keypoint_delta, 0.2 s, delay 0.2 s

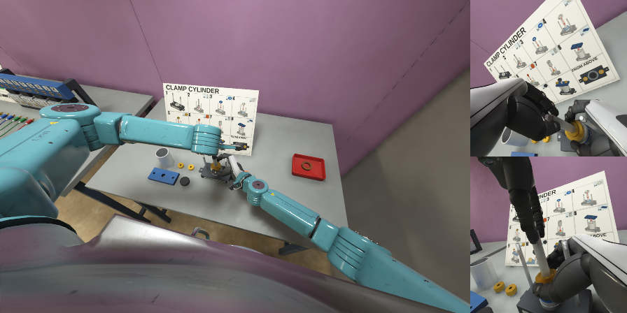R -81 558 352, -84 50 23, 15 -19 97, 32, tips 17 24 124, 21 66 124, 3 76 126. L -82 480 356, 0 100 0, 26 0 -96, 7, tips 14 -35 124, 24 -56 125, 6 -58 125. Base. Head 14 54. Camera 635, 0 81 58, 100 0 0

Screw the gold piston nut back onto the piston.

R500500500502498514498503486t500506499i500501501m501493498 L500500500498499504502499495t500500500i500500500 B500500500
